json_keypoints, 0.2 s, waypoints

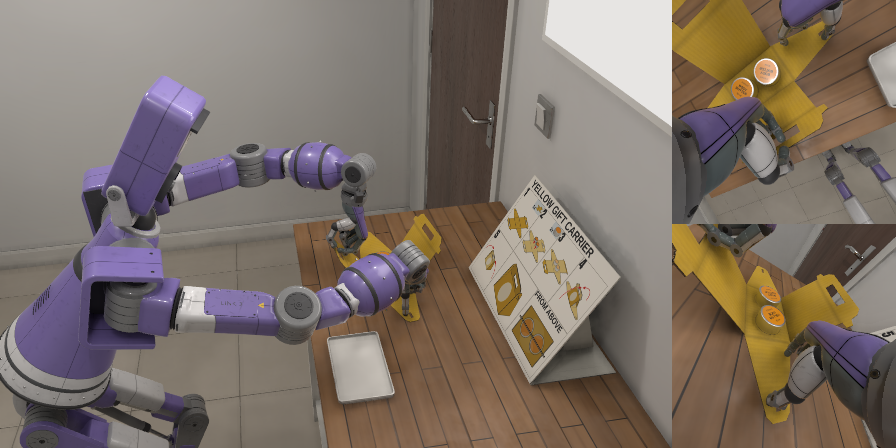R 695 -61 16, 0 0 -100, 50 87 0, 45, tips 15 6 125, 15 90 126, 6 44 73, -10 40 65. L 548 83 104, -75 0 -66, -66 1 75, 2, tips 18 -34 106, 19 -58 108, 7 -45 63, -10 -43 56. Base. Camera 222 -1256 1065, 20 82 -54, 96 -27 -4
{"right": {"points": [695.0, -60.5, 136.2, 678.8, -88.8, 16.3, 711.4, -32.4, 16.2], "thumb": [15.3, 6.5, 125.0], "index": [15.3, 89.5, 125.7], "middle": [6.3, 43.7, 72.8], "ring": [-10.3, 40.5, 64.6]}, "left": {"points": [637.6, 82.9, 183.4, 540.5, 83.0, 112.1, 555.0, 82.8, 95.7], "thumb": [17.8, -34.3, 105.9], "index": [18.7, -57.8, 107.9], "middle": [6.8, -44.5, 62.9], "ring": [-10.1, -42.6, 55.8]}, "base": [0.0, 0.0, 0.000]}

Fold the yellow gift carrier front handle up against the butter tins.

{"right": {"points": [694.5, -62.4, 129.5, 677.0, -92.3, 9.6, 711.5, -32.7, 9.4], "thumb": [14.7, 3.8, 124.9], "index": [15.2, 90.5, 125.6], "middle": [6.3, 43.8, 72.2], "ring": [-10.3, 40.5, 64.7]}, "left": {"points": [642.3, 83.1, 184.1, 543.5, 83.6, 115.0, 558.7, 83.5, 97.2], "thumb": [17.7, -32.8, 105.9], "index": [18.7, -59.3, 107.9], "middle": [6.8, -44.6, 62.9], "ring": [-10.0, -42.2, 56.1]}}
